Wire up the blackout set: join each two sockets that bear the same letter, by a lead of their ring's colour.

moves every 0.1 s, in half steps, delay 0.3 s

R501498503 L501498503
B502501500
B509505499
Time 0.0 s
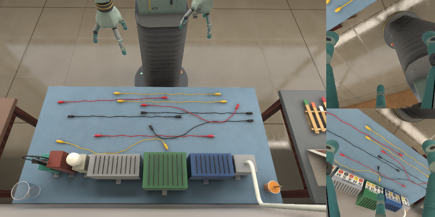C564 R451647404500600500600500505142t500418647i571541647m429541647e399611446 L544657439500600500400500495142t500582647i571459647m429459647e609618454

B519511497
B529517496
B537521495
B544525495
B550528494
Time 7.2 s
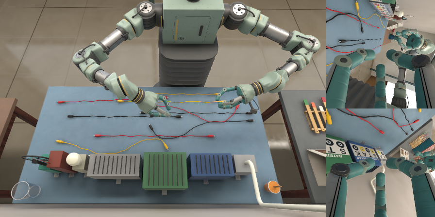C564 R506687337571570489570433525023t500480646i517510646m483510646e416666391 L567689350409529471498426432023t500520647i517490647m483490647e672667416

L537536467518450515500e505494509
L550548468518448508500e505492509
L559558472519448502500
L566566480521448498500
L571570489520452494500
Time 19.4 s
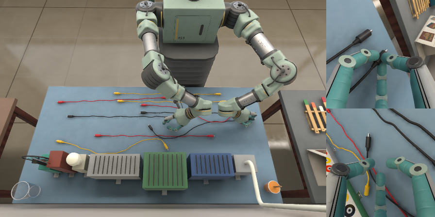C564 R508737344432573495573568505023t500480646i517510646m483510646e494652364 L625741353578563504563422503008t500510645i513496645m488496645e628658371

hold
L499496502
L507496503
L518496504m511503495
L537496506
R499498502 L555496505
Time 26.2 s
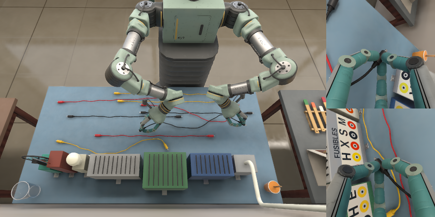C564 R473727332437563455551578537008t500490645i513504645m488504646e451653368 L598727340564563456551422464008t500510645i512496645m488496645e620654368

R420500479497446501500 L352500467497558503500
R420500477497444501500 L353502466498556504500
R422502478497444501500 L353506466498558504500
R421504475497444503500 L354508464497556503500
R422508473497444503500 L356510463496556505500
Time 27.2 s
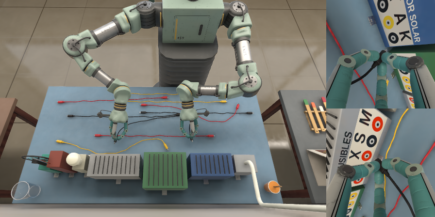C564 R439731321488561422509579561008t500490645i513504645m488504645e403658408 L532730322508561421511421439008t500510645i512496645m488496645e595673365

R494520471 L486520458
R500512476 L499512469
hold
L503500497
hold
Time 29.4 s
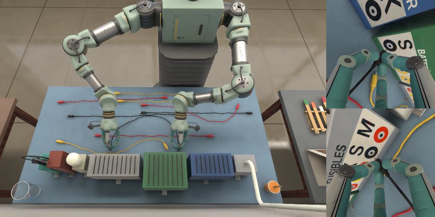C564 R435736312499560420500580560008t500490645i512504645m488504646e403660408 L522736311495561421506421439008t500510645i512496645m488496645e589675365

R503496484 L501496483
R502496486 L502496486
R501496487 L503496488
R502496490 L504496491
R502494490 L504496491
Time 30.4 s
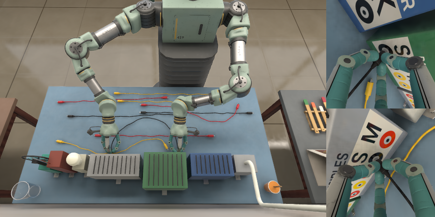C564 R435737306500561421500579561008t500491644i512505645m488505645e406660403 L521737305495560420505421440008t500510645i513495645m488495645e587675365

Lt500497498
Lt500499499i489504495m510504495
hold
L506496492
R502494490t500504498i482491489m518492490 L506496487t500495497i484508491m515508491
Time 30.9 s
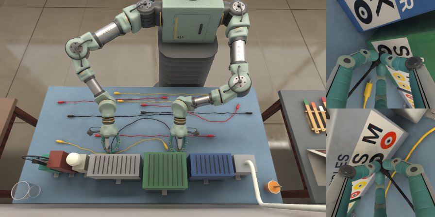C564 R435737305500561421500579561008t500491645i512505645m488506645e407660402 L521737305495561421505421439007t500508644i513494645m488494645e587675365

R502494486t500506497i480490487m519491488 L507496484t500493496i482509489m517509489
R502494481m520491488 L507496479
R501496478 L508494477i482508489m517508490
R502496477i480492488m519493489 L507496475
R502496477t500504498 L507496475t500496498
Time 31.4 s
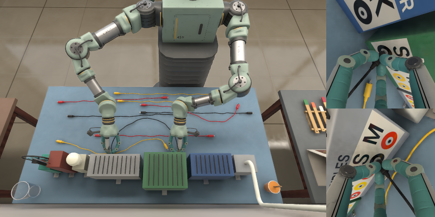C564 R435736305500561421500579561006t500492644i512504644m488505645e407660402 L521737305495561421505421439005t500506642i512495645m489495644e587674365

R502496477 Li482508490
Rt500503498
Rt500507495i483492490m518491490 L508496482
Li481508490m518508490
hold
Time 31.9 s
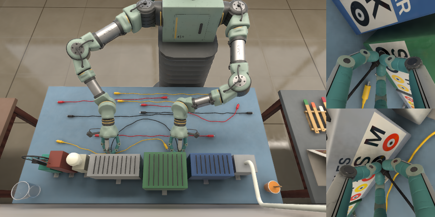C564 R435737304500561421500579561006t500493644i511505644m488505645e408660400 L521736303495561421505421439005t500506642i512495644m489495644e587674365

Lm517507490
R503494493t500505497 L506496492i481508489
R502496505i482491490 L505496504t500497499m518508490
R502496510 L502496510m519508489
L502496510
R504494506t500507496m518493490
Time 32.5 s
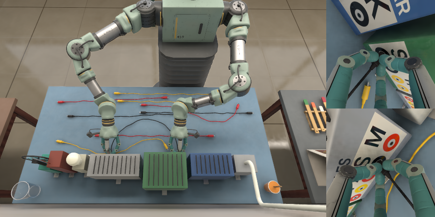C564 R435737304500561421500579561005t500494643i512506645m488505645e408660401 L521736303495561421505421439005t500505642i512494645m488494645e587674365

Ri482493490 Lt500496497i481506489
Lm519506489
Rm517494491 Li482507490m518507490
Rt500503498i491497496m509497496 Lt500498499i491503496m509503496
Rt500499500i500500501m500500499 Lt500500501i500499500m500499500
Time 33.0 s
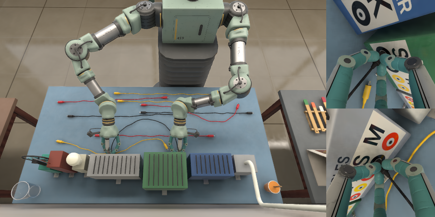C564 R436737304500561420500580561006t500493643i512504645m488504645e407661402 L521737304496560420505420440005t500507643i512496645m488495645e587675365

Rt500498500i501501500m499501500 Lt500501500i501499500m499499500
Rt500497500i502501499m498501499 L503496503t500503500i502498500m498498500
Rt500496500i503502499m498502500 Lt500504499i503498499m498498499
Lt500503500
Rm499501500 Li501499500
Rt500496502i500502501m499502501 Lt500505502i500499501m499499501
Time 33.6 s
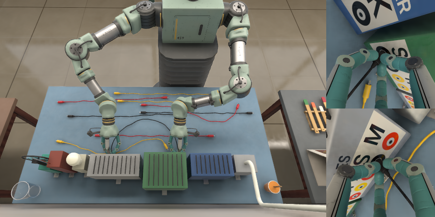C564 R436736305500560420500580560011t500490643i515505645m486505645e407661402 L521736304496560420505420440011t500509644i514494645m486494645e588674365

R501496507t500494502i500502501m498503501 L501496507t500507502i500498501m499498501
R502494514t500494502i500502501 L502494514t500506502i501498501m499498501
R501484527502502501500i501502501 L503486528502500501500t500504501i501498501m499498501
R501474540504504500500t500498501 L505476542505500498500t500502501
R495466544509514500500m499501500 L508468545510498498500
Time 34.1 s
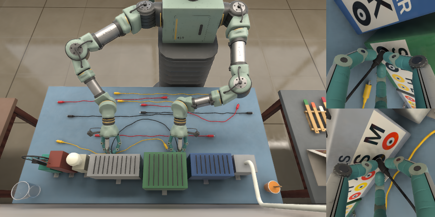C564 R436737305500560420500580560019t500483645i516508646m484508646e406661403 L521736305496560420505420440019t500516645i516492645m484492645e588675365

R492466541513526500500e495480506 L512466541513496495500t500501501
R488468530514542498500 L519468531513490495500
R486472526514554498500 L526472525514486493500
R484476521512562497500 L528476521513484495500
R481476518512564497500 L531478519512482497500e495472496
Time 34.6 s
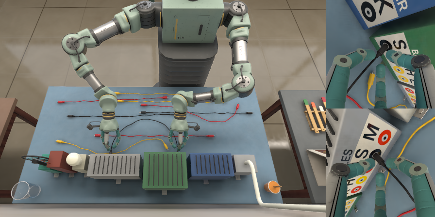C564 R434731312493565424507576564023t500481646i517510647m483509646e404656406 L522731312498565424505424435023t500519647i517491646m483490646e590670364

R480480515511566496500 L529480518510482498500
R478482514508566497500 L532482517510480498500
R479484512505568498500 L529486518507480499500
R479486512503568499500 L530488516504478500500
R479488512501568498500e552486445 L530490516503478499500
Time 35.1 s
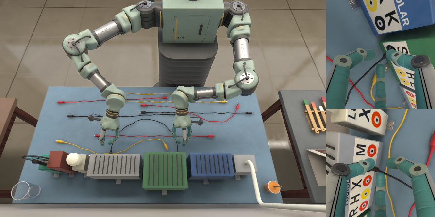C564 R429727317463572441539570561024t500481646i517510647m482510646e410653398 L528727316509571430511430430023t500520647i517491646m483490646e590664363

R479490512500568500500 L529490513501476498500
R477490512500568500500 L529492513500476500500
R478492510502568501500 L529494513500476500500
R476494509500566500500 L531496514500478500500
R478498510500564500500 L530498516500478500500
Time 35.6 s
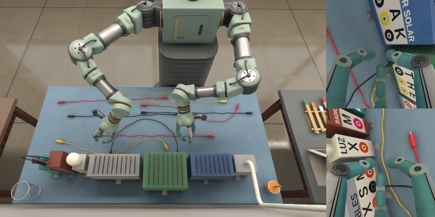C564 R423725320440573467565568535024t500481646i517510647m482510646e420650387 L535725320520573435522432430023t500520647i517491646m483490646e589661363

R480500511500558500500 L526502514500480500500
R482502511500550500500 L523504513500484500500
R487504509502538501500 L517504510500488500500
R492508507500524500500 L512506508500492500500
R498506505500512500500 L506506507
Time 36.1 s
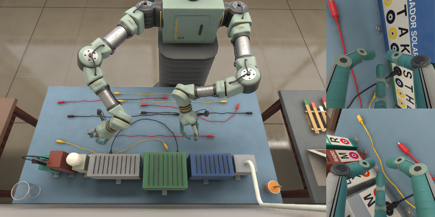C564 R418725322432574499574568501024t500481646i517510647m482510646e429651379 L541726322531573439534432435023t500520647i517491646m483490646e589659363

hold
hold
hold
hold
hold
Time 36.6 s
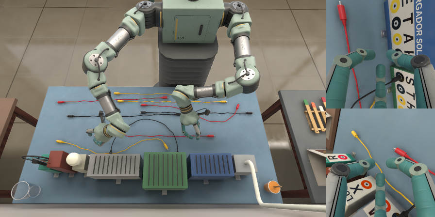C564 R416727323433574509573568491024t500481646i517510647m482510646e432652378 L543727323534573441536432437023t500520647i517491646m483490646e589659363

B500496500
B500486500
B499472500
B499459499
L489496504 B498449499
B498443499
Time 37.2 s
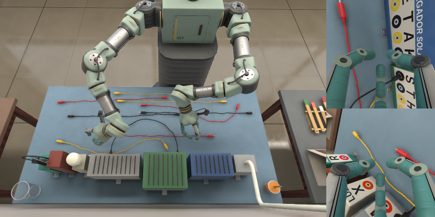C564 R413726323432573509572568491024t500481646i517510647m482510646e427652378 L539727323533573441537432437023t500520647i517491646m483490646e584659363

B498442499
B498445499
B499452499
B499462499
B499476499
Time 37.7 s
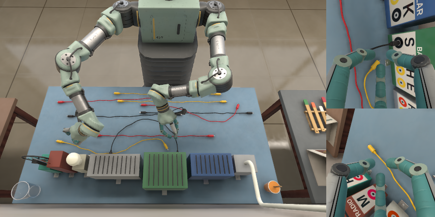C564 R383728325433574509573567490024t500481646i517510647m482510646e400652379 L509727324533573440536432436023t500520647i517491646m483490646e556659364

B499490500
hold
hold
hold
hold
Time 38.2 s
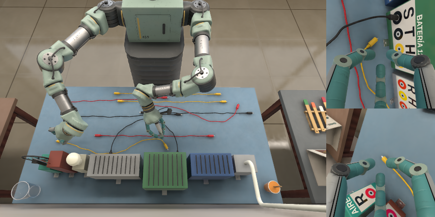C564 R372727325433574509573568490024t500481646i517510647m482510646e389652379 L499727325533573440536432436023t500520647i517491646m483490646e546659364

hold
hold
hold
hold
hold
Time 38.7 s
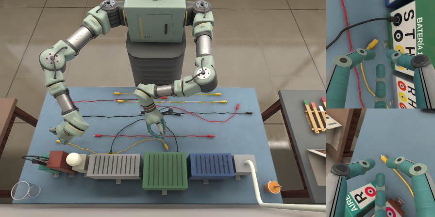C564 R372727325433574509573568490024t500481646i517510647m482510646e389652380 L499727325533573440536432436023t500520647i517491646m483490646e545659364

hold
hold
R497504501 L503504499
R492510498 L508512493
R483526494500502504500 L516528485496500498500
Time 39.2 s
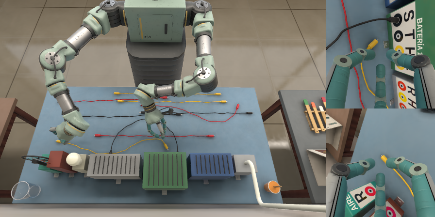C564 R373727325433574509573568490024t500481646i517510647m482510646e389652380 L500727325533573440536432436023t500520647i517491646m483490646e546659364

R476540489502502510500 L522542477491500496500
R471558487502506519500 L524556471484500491500
R469564486503506523500 L523564469481498489500
R474562490502506521500 L518562475483498490500
R481552493500504513500 L514554484
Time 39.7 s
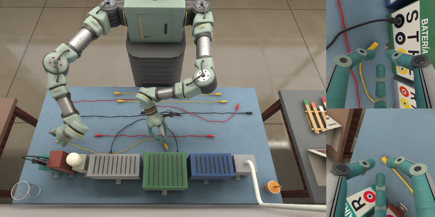C564 R368734323430570511570571490024t500481646i517510647m482510646e393659377 L502734321535570438534428439023t500520647i517491646m483490646e546665365

R492538498 L509538495495500498500
R499524502499500502500 L506524501
L503510503
L501502503
Rm500501501
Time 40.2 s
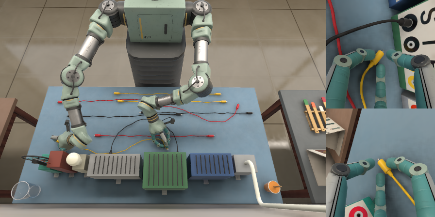C564 R364745321424563514562578488024t500481646i517509647m482510646e402672374 L505745316539563433531422445023t500520647i517491646m483490646e544675367

Ri500502500 Li501498501
Rm500502501 Lm499498501
R500498504t500504500i496500500m503500500 Lt500495500i497500501m503500501
R500500504m504499500 L501502503i496501501m503501501
R500502504t500504500i496499500m504499500 L502504501t500494499i495501500m504501500
R503504503t500504500i496499500m504499500 L502506501t500494500i495502500m505501500
R503504503t500504500i500502500m500502500 Lt500497500i498499500m501499500
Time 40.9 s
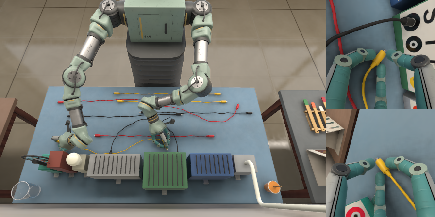C564 R364746321424563514562578489020t500482646i516508646m484508646e402673374 L505746317539563433531422446019t500517647i516492647m484492646e543675367

Rt500504500 L503504503t500498499i495501498m505500498
Rt500501499i496501499m504501499 Lt500496497i491502495m508502496
R503494503t500503497i492498497m508498497 L503494503t500494496i488503494m511503494
R505484504t500506496i488496495m512496495 L501484503m511502495
R505468504 L500468504i490502495
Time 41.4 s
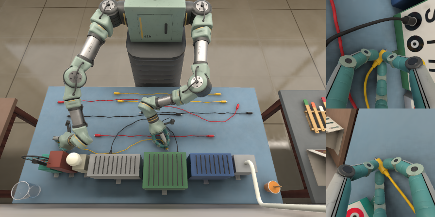C564 R364746321424563514562578488012t500488646i514505645m486505645e403674374 L505746317539563432531422446010t500512646i513496646m487496646e543676367

R506458505 L499458506t500496498i490503495
R506462505t500503499 L501466507
Li489503495
L503494503
Lt500497498
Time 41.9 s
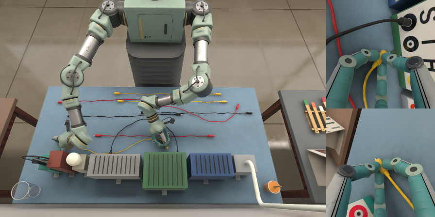C564 R364742321424563514562577489008t500491644i512504645m488504645e400669375 L505742317539563433531422445008t500510645i512496646m487496645e544672366

hold
L501496503
hold
R502494505
R501494507 L500496504
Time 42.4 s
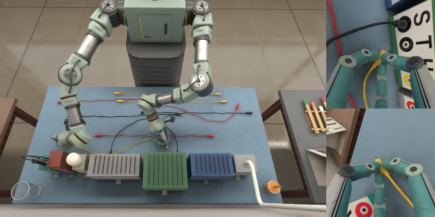C564 R365741321424563514562577489008t500491645i512504645m488504645e400669375 L505741317539563433531422445008t500510645i512496646m487496645e544672366

hold
Lt500497499
L501496503
hold
Lm511503495
R503488503i489498495 L503488503
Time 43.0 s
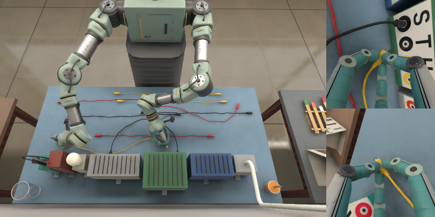C564 R365741321424563514562577489008t500491645i512504645m488504645e399669375 L504741317539563433531422445008t500510645i512496646m487496645e544672366

R505474504 L503476503
R518458504500490500500 L501458503500504500500
R544444505500476500500m511498495 L501446503500508500500
R573442503500458500500e461446517 L499444502500514500500
R598448503500444500500 L498452504500516500500
